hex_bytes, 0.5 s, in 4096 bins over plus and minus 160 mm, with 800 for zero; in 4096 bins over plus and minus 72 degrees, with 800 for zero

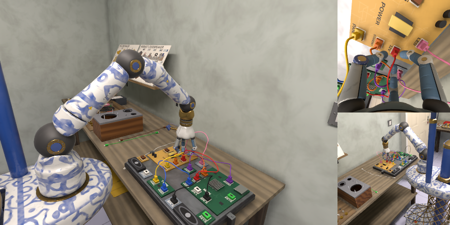R 88 492 822, -1 100 -1, 83 2 55, 32, tips 0 -24 146, 21 12 147, -21 12 146. Base. Camera 588, 1 33 95, 100 -2 0

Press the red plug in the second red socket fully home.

7C37E6522800800800C42800800800800800800800800800800800800
